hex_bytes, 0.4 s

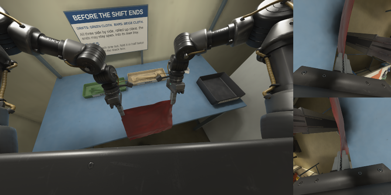R 143 474 275, -2 87 -50, -21 49 85, 2. L -128 475 208, 21 87 -45, 19 -49 -85, 2. Base. Head -3 57. Camera 670, 0 84 54, 100 0 0

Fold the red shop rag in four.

7F6A4787473A7FC7E5F377FB5C08778CD80181FF95800800800800800
